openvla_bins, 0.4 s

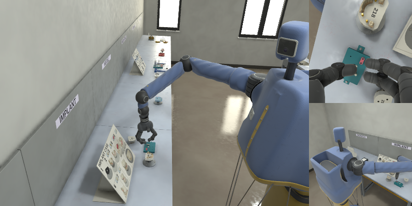R -55 280 1771, 8 89 45, -96 19 -22, 14, tips 0 -19 158, 15 18 160, -15 17 160. Base. Camera 1139, 4 -89 -45

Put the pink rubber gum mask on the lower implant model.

125 154 150 129 179 157 23 128 128 128 128 128 128 128 128 128 128 128 128
